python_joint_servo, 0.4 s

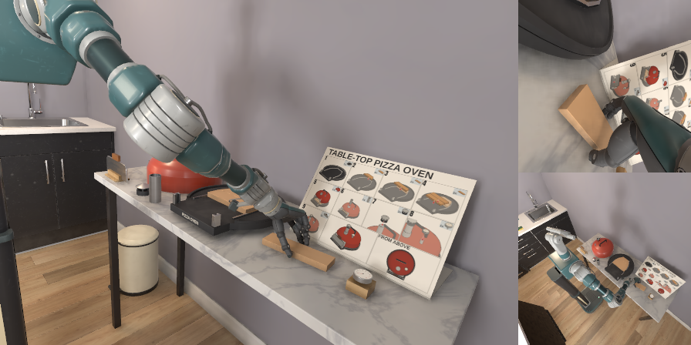R joints 12 58 -43 80 1 -36 37, 501 -478 879, 7 -54 -84, 99 14 0, 68, tips 15 5 124, 23 88 126, 7 88 126, -10 40 66, -21 39 60. Torso joints 905. Base. Camera -135 -888 1284, 72 65 -26, 69 -72 9
arm.servo_j([0.218, 1.011, -0.758, 1.393, 0.025, -0.625, 0.638])
arm.gripper.move(0.068)
arm.move_thumb(0.015, 0.005, 0.124)
arm.move_index(0.023, 0.088, 0.126)
arm.move_middle(0.007, 0.088, 0.126)
arm.move_ring(-0.010, 0.040, 0.066)
arm.move_little(-0.021, 0.039, 0.060)
torso.move(0.905)
base.move(0.000, 0.000, 0.000)

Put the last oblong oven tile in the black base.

arm.servo_j([0.220, 1.008, -0.761, 1.386, 0.028, -0.625, 0.634])
arm.gripper.move(0.046)
arm.move_thumb(0.015, 0.016, 0.124)
arm.move_index(0.023, 0.077, 0.126)
arm.move_middle(0.007, 0.078, 0.126)
arm.move_little(-0.022, 0.039, 0.059)
